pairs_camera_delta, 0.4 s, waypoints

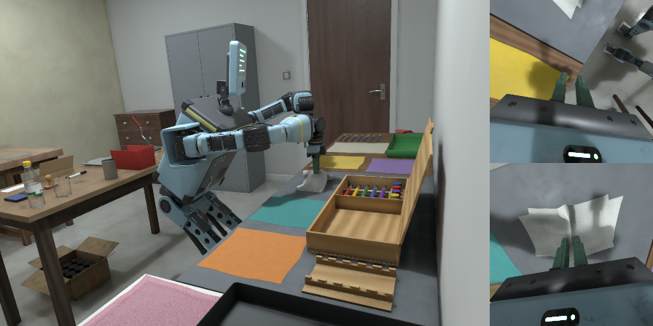R 317 33 1490, 8 96 25, 47 -26 84, 10. L 318 -90 1688, 10 96 26, -97 4 23, 18. Base. Camera 495, -9 -96 -25

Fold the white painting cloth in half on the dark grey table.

R: position x=-3 y=-34 z=-9 rotation rx=-0.5 ry=+0.0 rz=+0.1 grip=-3 | L: position x=+0 y=+0 z=+0 | base forward=+0 left=+0 turn_left=+0.0
